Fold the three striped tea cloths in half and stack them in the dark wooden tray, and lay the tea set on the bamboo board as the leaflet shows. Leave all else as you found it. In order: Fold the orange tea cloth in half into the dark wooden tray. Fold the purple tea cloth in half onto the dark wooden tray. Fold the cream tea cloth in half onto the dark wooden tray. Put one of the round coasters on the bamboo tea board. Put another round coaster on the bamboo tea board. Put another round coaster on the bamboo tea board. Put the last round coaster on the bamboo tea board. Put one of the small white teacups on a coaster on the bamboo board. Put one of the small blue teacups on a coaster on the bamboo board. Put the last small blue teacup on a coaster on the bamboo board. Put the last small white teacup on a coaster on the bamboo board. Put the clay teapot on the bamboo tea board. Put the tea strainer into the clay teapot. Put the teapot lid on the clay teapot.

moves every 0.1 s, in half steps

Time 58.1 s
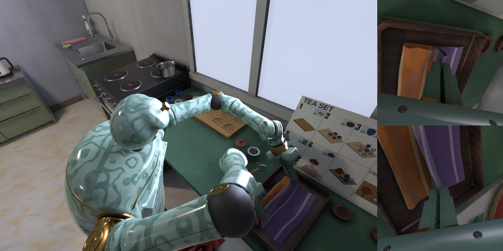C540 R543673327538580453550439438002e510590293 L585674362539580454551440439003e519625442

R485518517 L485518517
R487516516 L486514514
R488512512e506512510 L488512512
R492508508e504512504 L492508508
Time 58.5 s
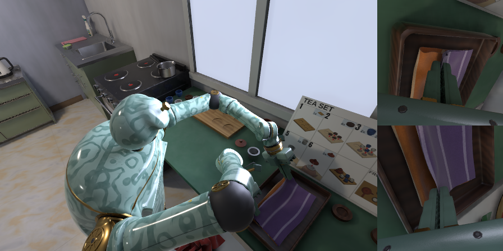C540 R541677330538580453551439438002e511592296 L583677365539580454551440439003e517626446

R494504504 L494504504
hold
hold
hold
hold
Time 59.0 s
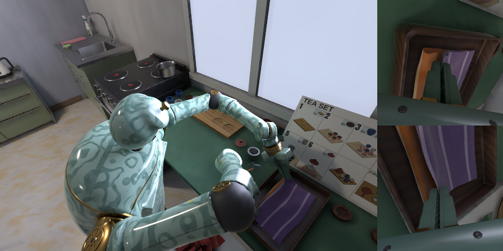C540 R540677331538580453551440438002e511593296 L582678365539580454551440439003e516627447

hold
hold
L500498500
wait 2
R498500502 L496498502
R496500506502500500509 L494500506500500500509
R494500506 L494500506
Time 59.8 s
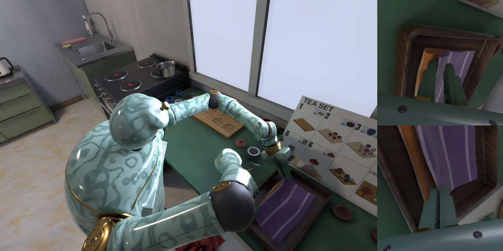C540 R540677331538580454551440438011e511593296 L582678366539580454551440439012e516627447

R494500506500500500521 L494500506500500500512
R496498504
R496496502 L496498502
L496496502
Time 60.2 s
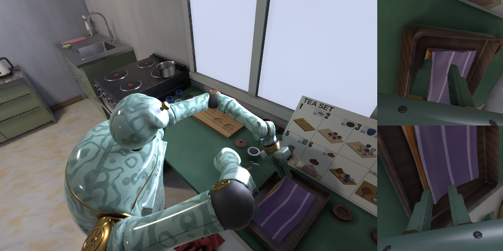C540 R539677332538580454551440438023e511593297 L581678367539580454551440439024e516627448

R498496502 L496494502
R496492504 L496492502
R494488506 L494488504
R492482508 L492480508
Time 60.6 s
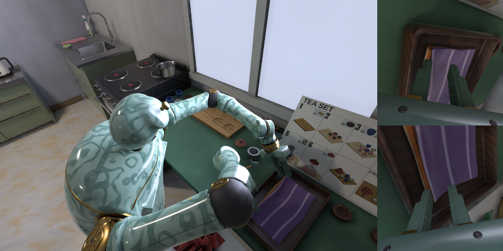C540 R539675333538580454551440438023e511592298 L580676368539580453551440439024e515626449

R490474512500500500503 L490474512
R485462517 L485464517
R483456519 L483456519e487472520
R488472512 L488470512
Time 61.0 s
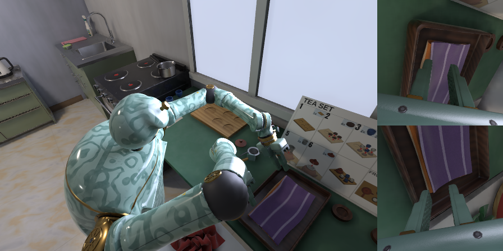C540 R536668337538580454551440438026e508587299 L578668371539579453551439439024e513622453

L496488504
R500500500
hold
hold
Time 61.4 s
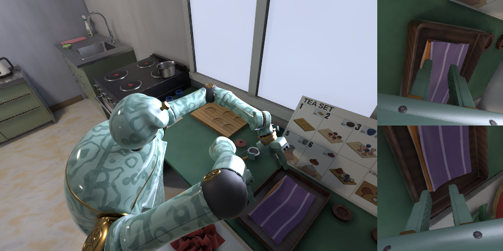C540 R536668337538580454551440438026e508587300 L578668371539580454551440439024e512621453

L498498500
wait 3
R496496502502500502500 L498496500502504502503
R492494506502504502503 L496494502504506504506
R484488513506508504500 L494488502506508504500
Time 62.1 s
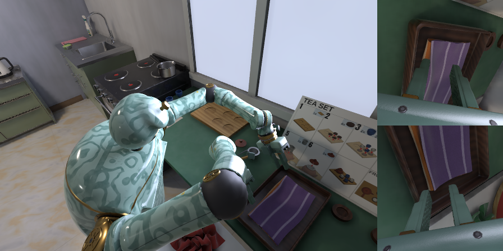C540 R535667337537581454551441437026e508587300 L577668371536581454550441437030e513620453

R479484521508512506508 L492484504508512506504
R473480529512516508500 L488482504512516508500
R467480533514518510500 L486482502514518510503
R467484535516520511500 L486484500516520509500
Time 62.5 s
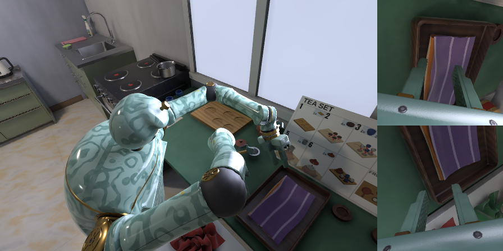C540 R530663343528586457546449427034e507586300 L575664372527586457546449427037e514617451

R469490535516522511505 L488490500518522509500
R471498537518522509500 L488496500518522509500
R471500537518522507500 L488498498516522509504
R471500535518522507500 L488500496516522507500
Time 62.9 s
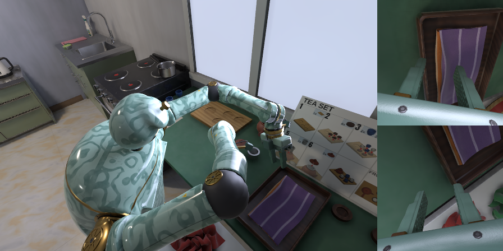C540 R523662351515593465537462415039e509589301 L573663372514593465536462415041e517614445

R473500535516522507503e512524496 L488500496518522505500
R475502537518522505500e512526498 L488500496518522505500
R477502537518522505500e512528498 L488502494518524505503
R477502535518522503500 L488502494518524503500
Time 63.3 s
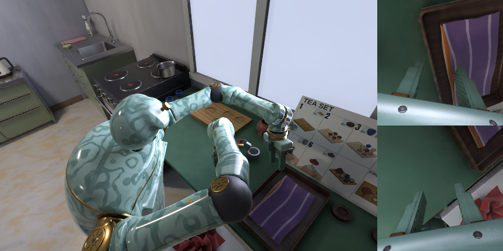C540 R518663358506597475523475406042e511594301 L571664372505597475523475406044e520612438

R479504535518524503503 L486504492518522501500
R481506537518524503500 L486506492518522501500
R483508537518524501500 L488508492518524501500
R485510533518522499500 L488508490518524501500
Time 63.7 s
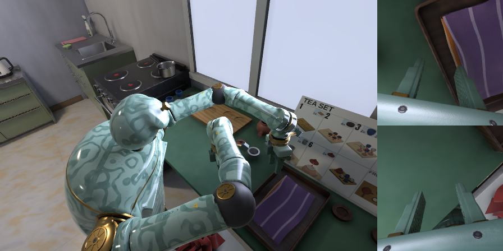C540 R514664366501599488506488401045e513600301 L568665370501599488506488401044e522611431

R487510530516522501500 L486508488516522499500
R489510526514520502500 L488510490514518500500
R493508522512516500500 L492508492512514500500
R496506514508510498500 L494506494508510500500
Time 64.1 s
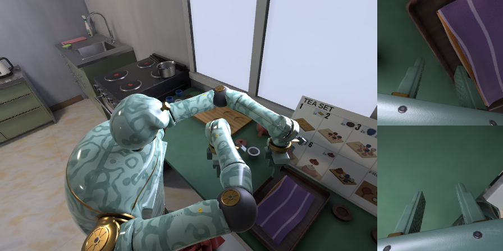C540 R512666372499600498492498400045e515605300 L566667368499600499492498400044e523610426

R496502508506506500500 L496502496504508500500
hold
R498500502
hold
L498500500
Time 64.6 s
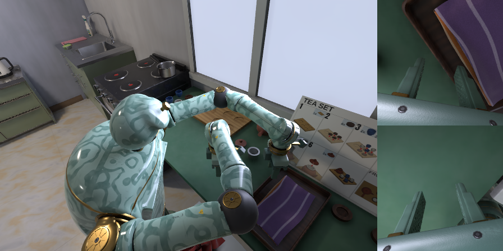C540 R512667373499600500489500401045e515606300 L566668367499600500489500401044e523610425

hold
B498503505
B494507515
B490513527
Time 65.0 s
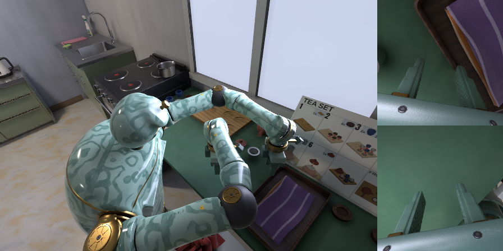C540 R510667378499600501492500400045e515606303 L564668374499600501491500400044e521610428

B486518538
B481522548
B478526556
B474530564
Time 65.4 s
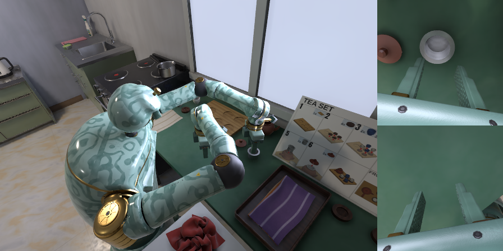C540 R497667403499600500507500400045e513606327 L551668407499600500506500400044e502610452

B472533571
B470535576
B468537580
B467537580
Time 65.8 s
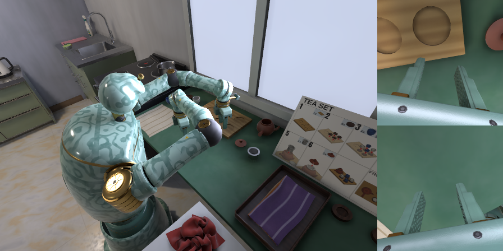C540 R471667436499600500529500404045e504606366 L522668453499600500529500404044e466610485

B467537581
R498498499501500498500 B468536579
B470535575
B472532569
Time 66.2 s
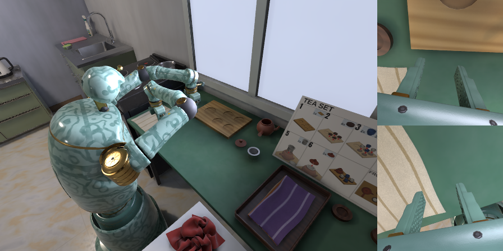C540 R437667464500600500550500414045e485606403 L484668491499600500550500413044e421610510

B475529563
B478526555
B482522546
B486517536
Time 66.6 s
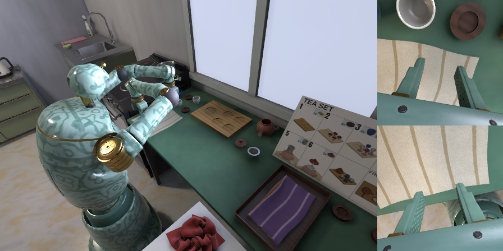C540 R411667477500600500563500422045e466606426 L453668511500600499562500422044e385610521

B491512525
B495507514
hold
hold
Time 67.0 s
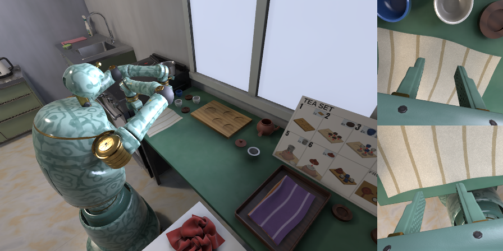C540 R405667479500600500566500425045e460606432 L445668515499600500565500424044e374610523

hold
hold
hold
hold
R499502499 L500502500
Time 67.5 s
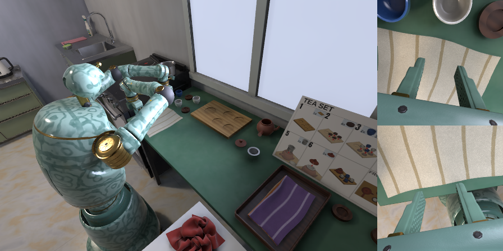C540 R405667479500600500566500425045e460606432 L446668515499600500565500424044e375610523

R499508499 L500508500
R501518499 L501518499
R501526499 L501524499500498500500
R501530499 L501530499
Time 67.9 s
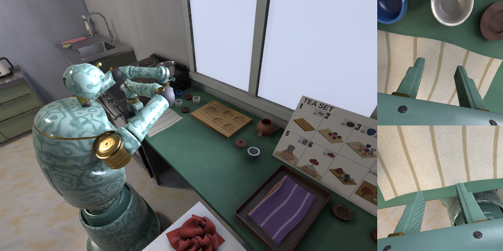C540 R405670479500600500566500425045e461608432 L446672515499600500565500424044e375612523

R500532497 L501532499501498499500
R500534497 L501534499
R501534499 L501532499
R501532499 L501530499500498500500
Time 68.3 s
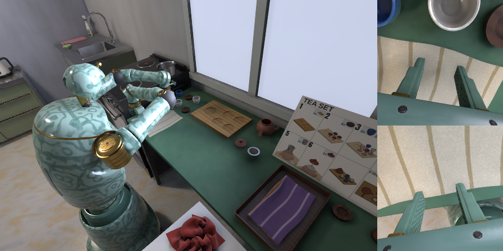C540 R405678479500600500566500425045e461612433 L447679515500600500566500425044e376617523

R501528496 L503526500
R500520497 L501520499
R501512499 L500512500
hold
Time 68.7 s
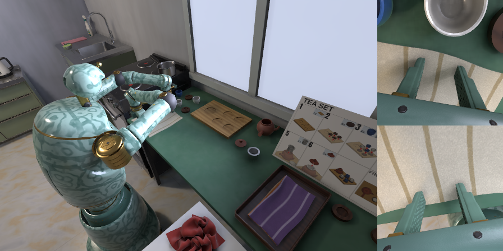C540 R406682479500600500566500425045e462615433 L447684515499600500567500426044e376619523

R499500499 L499500499
hold
hold
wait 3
L497498500
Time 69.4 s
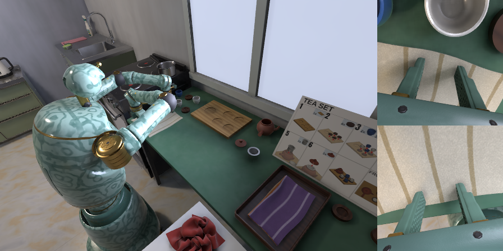C540 R406683479500600500566500425045e462615433 L447684515500600500567500426044e376620523

hold
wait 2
R499500499 L500500500
R499502499 L500504500
R499504499 L499506499
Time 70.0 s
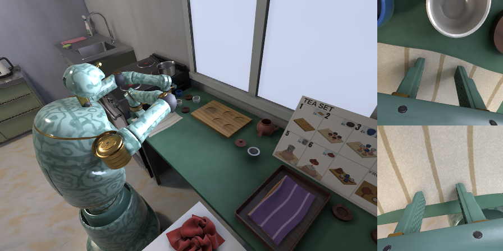C540 R406683479500600500566500425045e462616433 L447684515500600500567500426044e376620523

R500506500 L499504499
R500506500 L499504499
R499504499 L500504500
R499504499 L500506500
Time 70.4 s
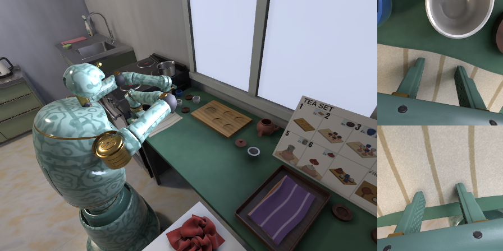C540 R406684479500600500566500425045e461616433 L447685515500600500567500426044e376620523

R499506499 L499506499
hold
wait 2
R499504499
R499504499500500500496 L500504500499500499497
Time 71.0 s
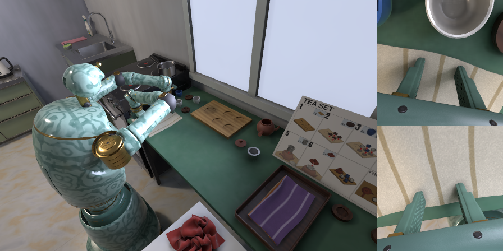C540 R406684479500600500566500425045e461616433 L447685515500600501567501426044e376621523

hold
hold
R500504500
R500504500501500501494 L500506497500500500495
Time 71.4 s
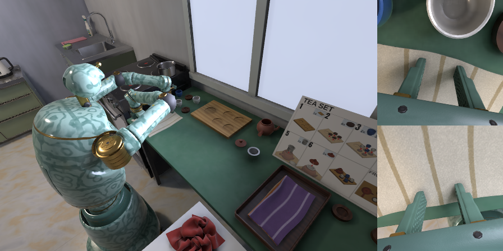C540 R406684479500600500566500425042e461616433 L447685515500600500567500426042e376621523

hold
L500504497
R500504500500500500500
R500504500500500500495 L500504497497500500495
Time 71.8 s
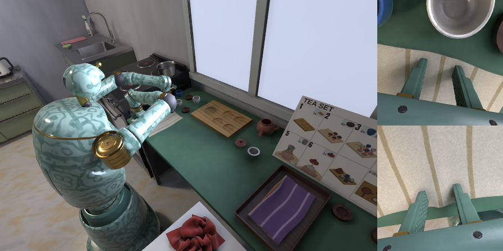C540 R406684479500600500566500425033e461616433 L447685515500600501567500426033e376620523

hold
hold
hold
R499504501500500500494 L501506499500500500494
hold
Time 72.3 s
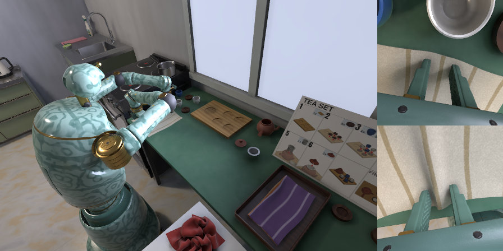C540 R406684479500600500566500425028e461616433 L447685515500600501567500426028e376621523

hold
R500506500
R500506500501500501495 L500504497499500499495
R500504500
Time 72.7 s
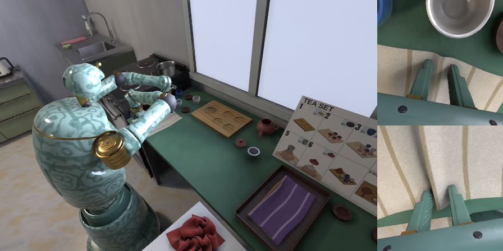C540 R406684479500600500566500425023e461616433 L447685515500600501567500426024e376621523

hold
L500506500
R499504501500500500495 L500506500499500501494
hold
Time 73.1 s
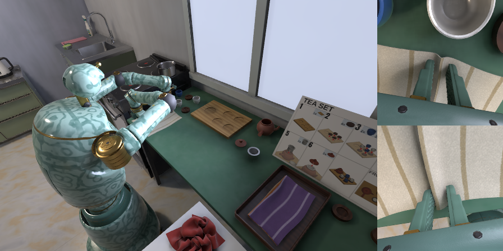C540 R406684479500600500566500425019e461616433 L447685515500600500567500426019e376621523

L500504497
R500506500
R500506500500500500494 L500506497499500499495
R500504500
hold
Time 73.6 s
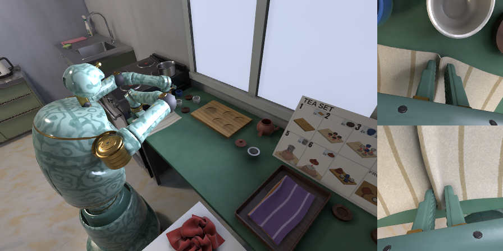C540 R406684479500600499566499425014e461616433 L447685515500600500567500426014e376621523

hold
R500504500501500501495 L500504500499500501495
hold
R500506500
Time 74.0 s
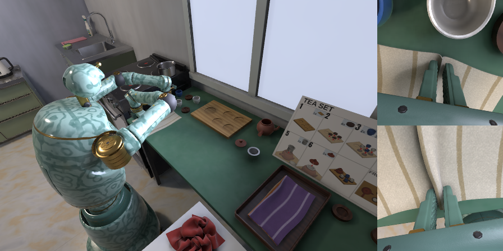C540 R406684479500600500566500425011e462616433 L447685515500600500567500426010e376621523

L501506499
R500504500500500500496 L501506499500500500497
hold
hold
hold
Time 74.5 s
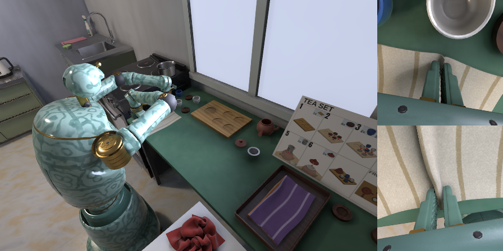C540 R406684479500600500566500425010e462616433 L447685515500600500567500426004e376621523

R499506501501500499490
L499504499
R500504500500500500500
L501506499500502500495
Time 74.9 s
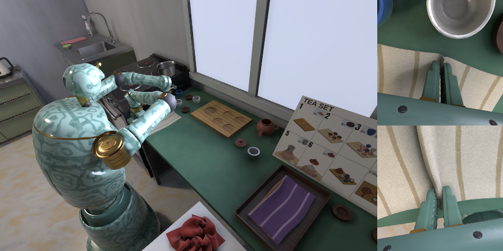C540 R406684479500600500566500425009e461616433 L447685515500600500567500426004e376621523

hold
hold
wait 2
L499504499
R500506500
